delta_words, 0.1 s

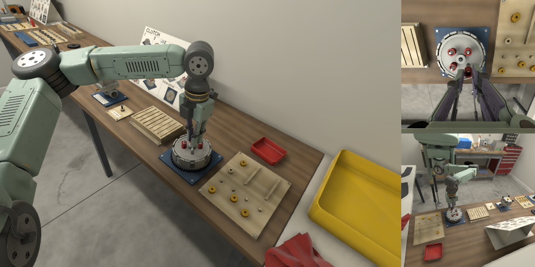R 11 417 450, 0 100 0, 74 0 -67, 16. Base. Camera 547, 5 66 75, 100 -8 0

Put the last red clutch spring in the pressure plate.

R down 5 close 4 B500500500
